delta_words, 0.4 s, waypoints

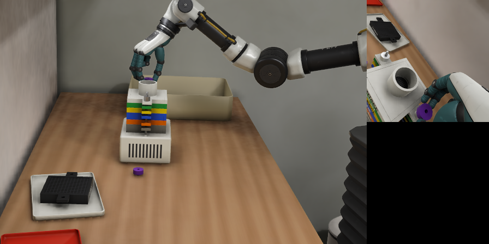R -82 415 1736, 0 100 0, -88 0 -47, 25, tips 16 28 124, 24 69 125, 6 67 125, -10 40 63, -21 40 57. Base. Camera 623, 1 30 95, 100 -5 0

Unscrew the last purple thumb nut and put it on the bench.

R right 1 near 1 cw 40 open 5t500496500i500501500m500502500r500500502l500500501 B499500500
